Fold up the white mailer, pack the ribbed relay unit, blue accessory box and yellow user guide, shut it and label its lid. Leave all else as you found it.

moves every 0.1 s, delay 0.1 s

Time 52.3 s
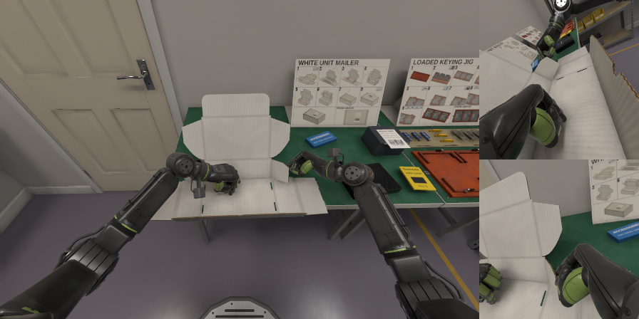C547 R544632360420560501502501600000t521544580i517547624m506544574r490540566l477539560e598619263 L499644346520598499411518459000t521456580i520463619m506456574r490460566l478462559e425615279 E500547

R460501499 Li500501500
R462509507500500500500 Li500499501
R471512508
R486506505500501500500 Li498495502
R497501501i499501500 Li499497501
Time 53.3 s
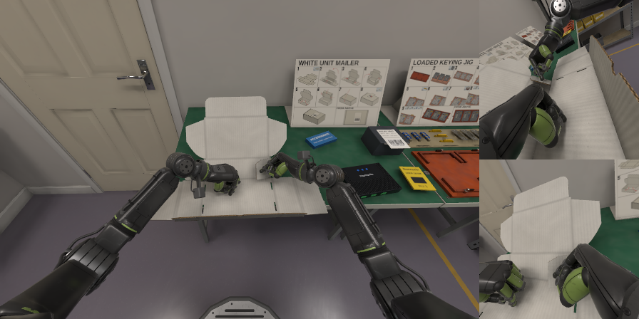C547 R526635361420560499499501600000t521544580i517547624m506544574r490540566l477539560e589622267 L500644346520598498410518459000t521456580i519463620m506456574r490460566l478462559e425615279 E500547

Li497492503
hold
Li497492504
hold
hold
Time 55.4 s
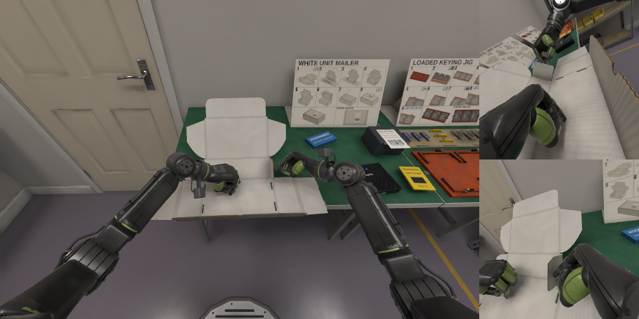C547 R543632360420560498498501600000t521544580i517548624m506544574r490540566l477539560e599618264 L500644346520598498411518459000t521456580i519463619m506456574r490460566l478462559e425615279 E500547

R533504473500505500500 Li498494503
R531503460500506500500
R527503452500506500500
R521504449500505500500 Li498495503
R516505447500504500500
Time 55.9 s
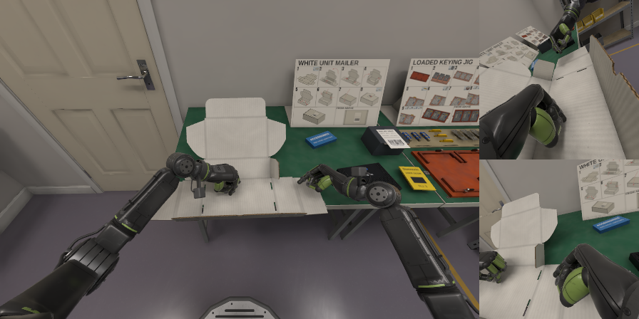C547 R560634342420560506508501600000t521544580i517548624m506544574r490540566l477539560e609617238 L500644346520598498411518459000t521456580i519463619m506456574r490460566l478462559e425615279 E500547

R512505447500505499500e502491439
R503505446499506497500e494491439
R492506449499505495500e487491444
R477507471499499494500
R467507497499494493500 L498509498499500501500
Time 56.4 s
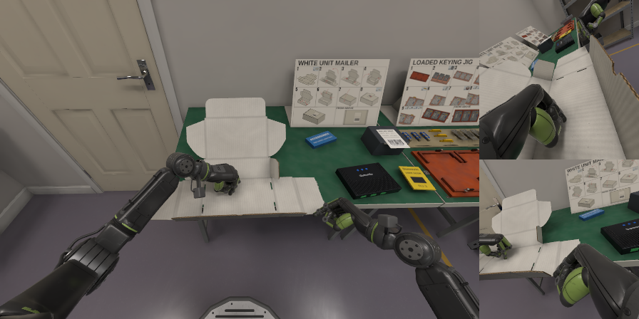C547 R562637315425565513517500598000t521544580i517548624m506544574r490540566l477539560e606613211 L499644346520598499411518459000t521456580i519463619m506456574r490460566l478462559e425615280 E500547

R472503516499493494500
R483497525499494496500
R489492532499495498500i499503501
R488489535499495499500
R480488532500494500500 Li498494503
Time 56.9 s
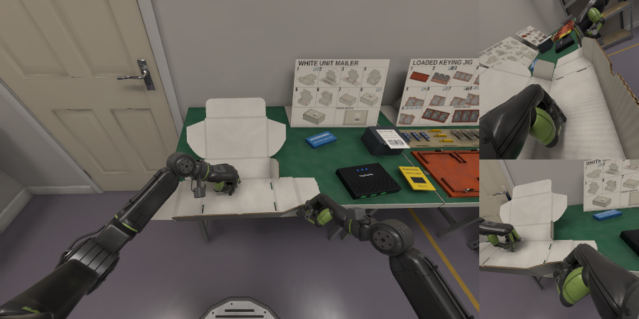C547 R551637325429570504506501600000t521544580i517549625m506544574r490540566l477539560e606619231 L500644346520598498410517459000t521456580i519463619m506456574r490460566l478462559e425615280 E500547

R472489525500492500500
R465492513500491500500
R462495502501492500500i500501500 Li498493503
R462499490501493500500
R467502483500495500500 Li498493504
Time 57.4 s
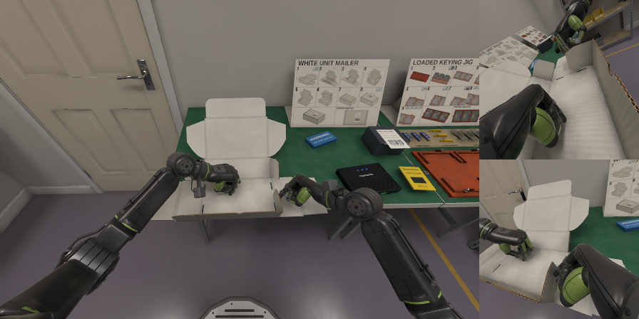C547 R535633333429570494491500600000t521544580i517550625m506544574r490540566l477539560e600622245 L500644346520598498410517459000t521456580i519463619m506456574r490460566l478462559e425615279 E500547

R480502487500497500500i501495499
hold
R499500499i501495498
Li498493503
Ri500498499
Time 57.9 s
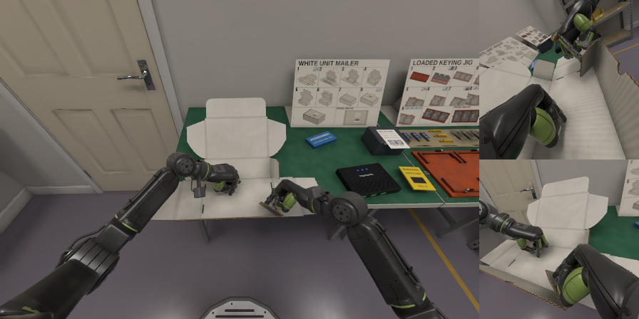C547 R528634328429570491487500599000t521544580i518545623m506544574r490540566l477539560e599624244 L500644346520598498410517459000t521456580i519463619m506456574r490460566l478462559e425615279 E500547

Ri499501500 Li498492504
Li497491504
Ri499500500 Li497490504
Ri500501500 Li497491504
Ri500499500 Li497490504
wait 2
R514498510500502500500i501496498
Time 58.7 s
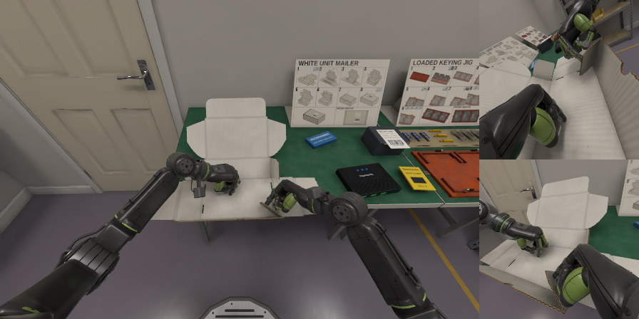C547 R528634328429570491488500599000t521544580i518545623m506544574r490540566l477539560e599624244 L500644346520598498410517459000t521456580i519462619m506456574r490460566l478462559e425615279 E500547

R529496517500505500500i501496498e509495504
R536497510500505500500i501496498e514493495
R538500498500504500500i499504502e518490483 Li497492504
R543500491500507504500i499506503e518489471
R546500487499511508500i499506503e514490461
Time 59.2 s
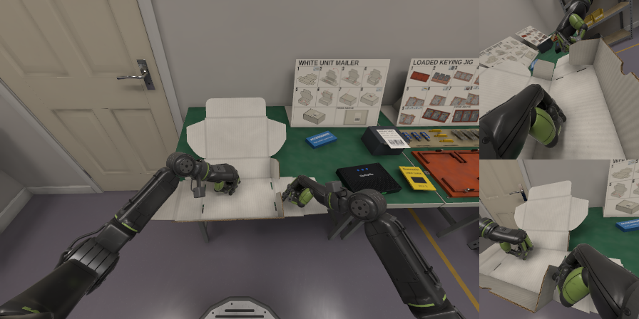C547 R545633332428570497495500600000t521544580i518544623m506544574r490540566l477539560e607619238 L500644346520598498410517459000t521456580i519462619m506456574r490460566l478462559e425615279 E500547

R547502482496514510500e509490456 Li498492504
R546504476493515511500
R541508468488513510500
R535511463484511509500 Li498493504
R528517473486513511500
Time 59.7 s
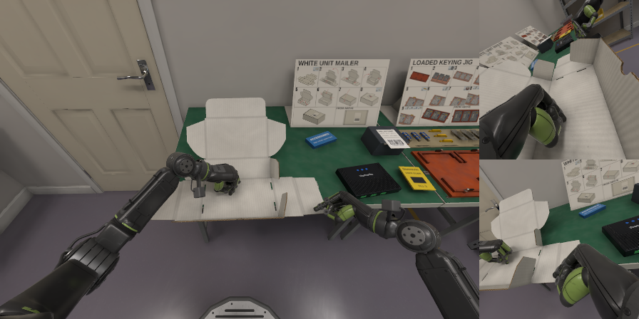C547 R569635319418556508519515597000t521544580i518547624m506544574r490540566l477539560e611612215 L500644346520598498410517459000t521456580i519462619m506456574r490460566l478462559e425615280 E500547

R521524488491517513500
R516529498494521514500
R512530504496521514500 Li498492503
R505527517498515510500 Li498491504
R497521529499507504500 Li497491504
